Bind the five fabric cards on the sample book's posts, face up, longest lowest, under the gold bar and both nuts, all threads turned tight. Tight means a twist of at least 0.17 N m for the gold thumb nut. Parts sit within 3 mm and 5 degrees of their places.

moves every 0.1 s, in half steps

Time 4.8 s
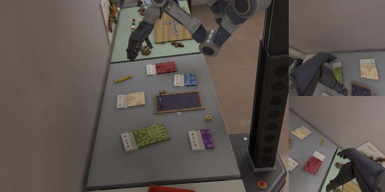C536 R512655637500600500400500502096t515488623i521606624m504606625r487607622l472604602e585663628 L471650535499600505581498558096t515512623i521394624m504394625r487393622l472396602e549651535

hold
hold
R502504499e500506500 L502506499e500506500
R505516496e500518500 L505516496e500518500
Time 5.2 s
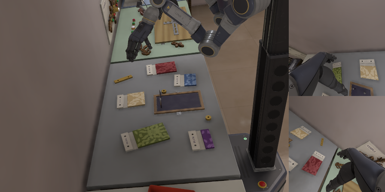C536 R511656638500600500400500502096t515488623i521606624m504606625r487607622l472604602e585663628 L470651536499600505581498558096t515512623i521394624m504394625r487393622l472396602e549652535

R505530496e500534500 L505532496e500532500
R503544497e500542494 L503544497e501542497
R501550497e501546487 L501550497e503546497
R501548497e500544489 L501548497e503544497
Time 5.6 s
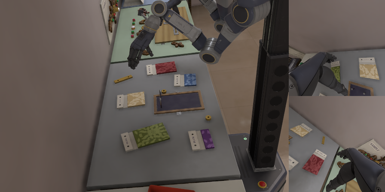C536 R512666637500600500400500501096t515488623i521606624m504606625r487607622l472604602e585672626 L470661535499600505581498558096t515512623i521394624m504394625r487393622l472396602e550660535

R502542499e499542498 L502542499e500542500
R504536498e500540504 L504538498e498540501
R504538498e500540504 L504538498e498540501
R501538497e500540504 L503538497e498540501
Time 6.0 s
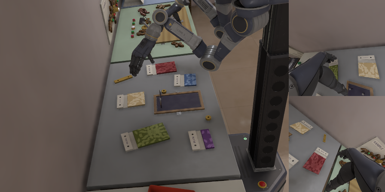C536 R512675637500600500400500502096t515488623i521606624m504606625r487607622l472604602e585681626 L470671535499600505581498558096t515512623i521394624m504394625r487393622l472396602e550670534

R501538497e499540503 L501540497e498540501
R502538499e501540502 L501540497e498540501
R504534498e499538509 L501534497e497536503
R503520497e498528520 L504520498e494528507
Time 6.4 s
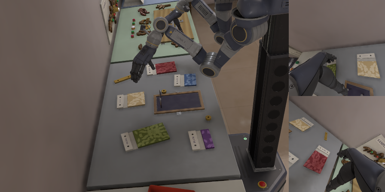C536 R512683637500600500400500502096t515488623i521606624m504606625r487607622l472604602e585690627 L470678535499600505581498558096t515512623i521394624m504394625r487393622l472396602e550678535

L504504498
hold
hold
hold
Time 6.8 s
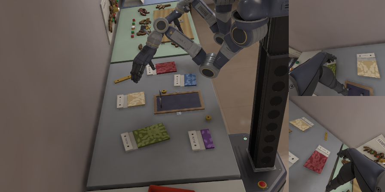C536 R512683637500600500400500502096t515488623i521606624m504606625r487607622l472604602e585691629 L470679535499600505581498558096t515512623i521394624m504394625r487393622l472396602e549680535

hold
R502500499
Li499500500m500513500r500505501
Li496500500m500539491r500528499l501515506
Li495500500m501556468r501560478l505546502
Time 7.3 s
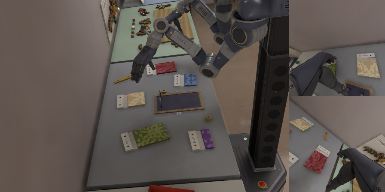C536 R512683637500600500400500502096t515488623i521606624m504606625r487607622l472604602e585691629 L470679535499600505581498558095t515512623i520394624m504411624r487403623l472399604e549680535

Li495500500m502546454r502559452l507563477
Lm502523460r504534448l506547454
Lm501506479r502508467l504519458
Li500499500l500500480
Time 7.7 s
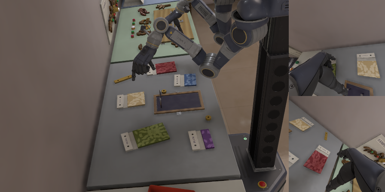C536 R512683637500600500400500502096t515488623i521606624m504606625r487607622l472604602e585691629 L470679535499600505581498558072t515512623i515395624m506456578r490460573l479463573e549680535

Lr500499497l501500496
Ll501500498
L500502494499500503500t500493502i500507502r500500499l501500497
L496508486498502505500t500488501i500512501
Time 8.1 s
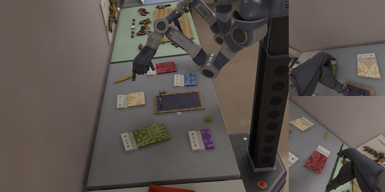C536 R512683637500600500400500502096t515488623i521606624m504606625r487607622l472604602e585691629 L470679535498600505581499558069t515511623i515397625m506457575r490460566l479462561e550680535

L490514472497506512500t500489501i500512501l500499499
L482524453493508520500t500490499i500508499
L477534440491512525500t500491495i500509489
L472540434490514528500t500489488i500511484
